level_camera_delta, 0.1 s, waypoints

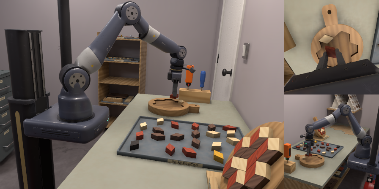R 189 312 1174, -1 100 0, -7 0 -100, 28. Base. Camera 404, 1 27 96, 100 -4 0

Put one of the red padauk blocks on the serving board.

R518506523500510499473 B500500500
